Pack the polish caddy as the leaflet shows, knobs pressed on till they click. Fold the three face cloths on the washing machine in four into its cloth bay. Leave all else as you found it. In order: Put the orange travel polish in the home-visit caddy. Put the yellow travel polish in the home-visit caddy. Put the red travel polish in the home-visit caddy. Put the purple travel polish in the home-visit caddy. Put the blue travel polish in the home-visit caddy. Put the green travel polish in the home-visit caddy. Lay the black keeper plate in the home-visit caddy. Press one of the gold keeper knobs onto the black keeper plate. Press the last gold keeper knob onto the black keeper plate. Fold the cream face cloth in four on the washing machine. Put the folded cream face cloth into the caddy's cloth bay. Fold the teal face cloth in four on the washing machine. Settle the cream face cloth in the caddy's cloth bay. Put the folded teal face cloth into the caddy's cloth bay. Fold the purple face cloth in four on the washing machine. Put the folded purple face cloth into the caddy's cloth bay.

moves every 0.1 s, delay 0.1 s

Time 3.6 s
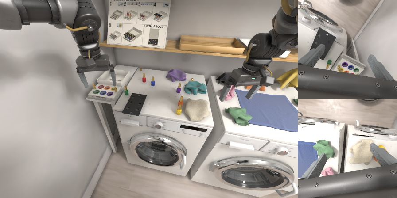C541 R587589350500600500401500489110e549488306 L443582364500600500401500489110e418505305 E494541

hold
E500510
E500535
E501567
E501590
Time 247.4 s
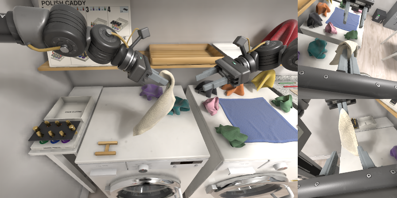C541 R541565342408538488487499599050e639539291 L510559340579560511515499401003e397512307 E497541

R506514499499506508500 L492483500500497507500
R507522499500503506500 L497493500500499503500
R507528501500501505500
R507529502499500505500
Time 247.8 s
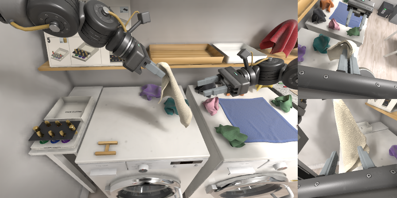C541 R543571342404528494494500600050e643548286 L508553340574566514518500402003e398503302 E497541

R508528501499500504500
R508526499500500504500
R505517499
hold
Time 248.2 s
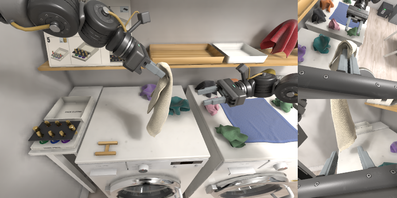C541 R546582342403523494494500600050e645554284 L508554340574566513518500402003e398503302 E497541

L499500500
R499500500
hold
hold
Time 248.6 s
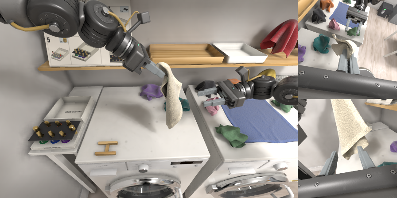C541 R547582342403522494494500600050e645555284 L508554340574566513518500402003e398503302 E497541

hold
hold
hold
hold
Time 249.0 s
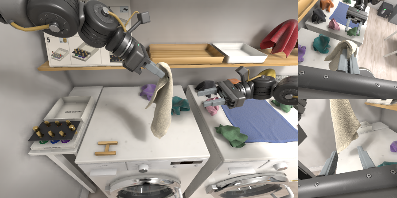C541 R546583342403522494494500600050e645555284 L507554340574566513518500402003e398503302 E497541

hold
hold
hold
hold
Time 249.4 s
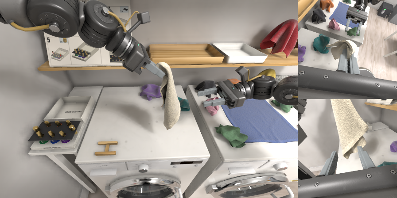C541 R546582342403522494494500600050e645555284 L508554340574566513518500402003e398503302 E497541

hold
hold
hold
hold
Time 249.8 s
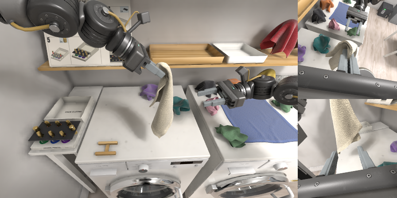C541 R546582342403522494494500600050e645555284 L508554340574566513518500402003e398503302 E497541

hold
hold
hold
hold
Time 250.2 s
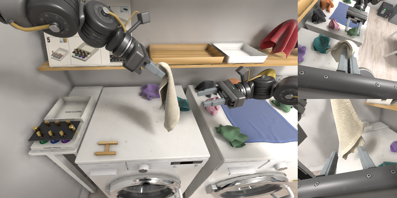C541 R546582342403522494494500600050e645555284 L508554340574566513518500402003e398503302 E497541

hold
hold
hold
hold
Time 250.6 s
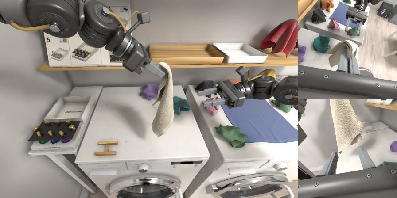C541 R546582342403522494494500600050e645555284 L508554340574566513518500402003e398503302 E497541

hold
hold
hold
hold
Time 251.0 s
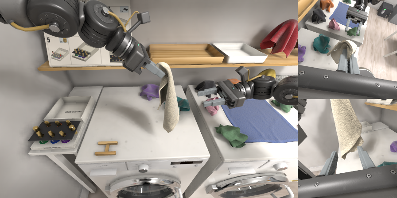C541 R546582342403522494494500600050e645555284 L508554340574566513518500402003e398503302 E497541

hold
hold
hold
hold
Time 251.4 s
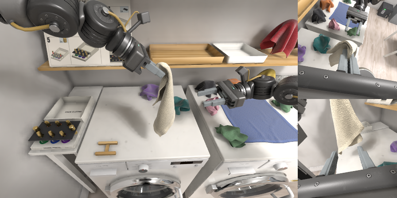C541 R546582342403522494494500600050e645555284 L508554340574566513518500402003e398503302 E497541

hold
hold
hold
hold
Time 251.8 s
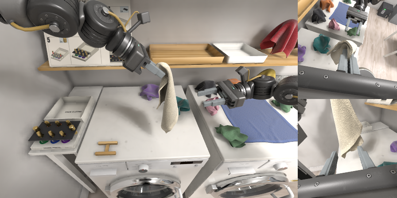C541 R546582342403522494494500600050e645555284 L508554340574566513518500402003e398503302 E497541

hold
hold
hold
hold
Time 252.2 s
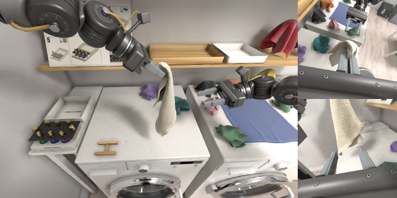C541 R546582342403522494494500600050e645555284 L508554340574566513518500402003e398503302 E497541

hold
hold
hold
hold
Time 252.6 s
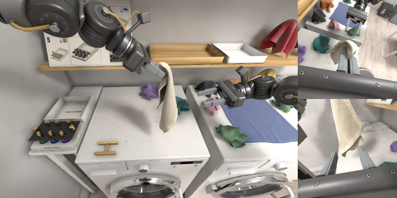C541 R546582342403522494494500600050e645555284 L508554340574566513518500402003e398503302 E497541

hold
hold
hold
hold
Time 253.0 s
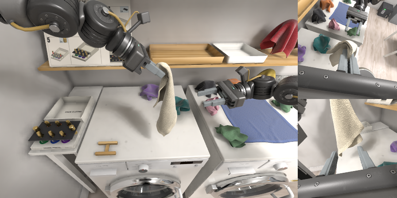C541 R546582342403522494494500600050e645555284 L508554340574566513518500402003e398503302 E497541

hold
hold
hold
hold
